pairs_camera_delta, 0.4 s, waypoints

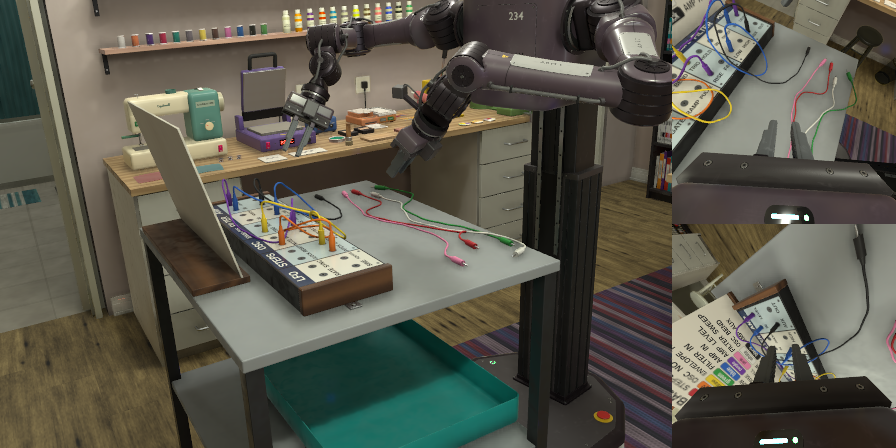R -101 -176 1508, -37 92 -11, 90 38 19, 22. L 127 -115 1343, -39 58 72, 66 -36 66, 19. Base. Camera 491, -6 -94 -33

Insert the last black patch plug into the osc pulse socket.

R: position x=+2 y=-31 z=+23 rotation rx=+12.0 ry=-46.3 rz=-1.6 | L: position x=-82 y=-12 z=+116 rotation rx=+2.0 ry=+7.5 rz=+7.0 | base forward=+0 left=+0 turn_left=+0.0
